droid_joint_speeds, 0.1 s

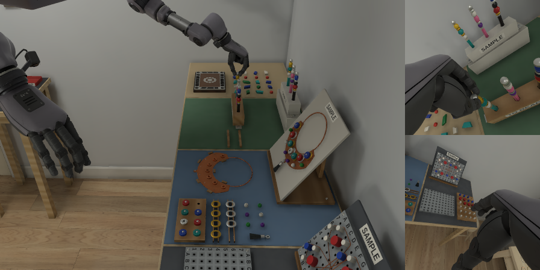R joints -17 71 133 39 -62 46, 430 -399 373, 0 0 -100, 100 0 0, 96, tips 15 -12 123, 26 105 124, 5 106 125, -16 106 122, -40 102 103. L joints -23 43 100 10 -49 54, 371 539 159, -1 1 -100, -84 -54 1, 5, tips 15 -36 124, 21 -57 125, 5 -56 125, -12 -42 57, -28 -39 52. Torso joints 783. Base. Camera 942 -742 777, -42 72 -55, 87 49 -1

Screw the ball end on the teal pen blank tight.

[-0.05, 0.08, 0.00, 0.00, 0.07, 0.06, 0.00, 0.000, 0.000, 0.000, 0.000, 0.000, 0.000, 0.000, 0.000, 0.000, 0.000, 0.000, 0.000, 0.000, 0.000, 0.000, -0.17, 0.56, -0.10, 1.84, 0.83, -2.35, 1.00, 0.000, 0.000, 0.000, 0.000, 0.000, 0.000, 0.000, 0.000, 0.000, -0.002, -0.012, -0.010, 0.000, 0.000, 0.000, 0.000, 0.000, 0.000, 0.00]
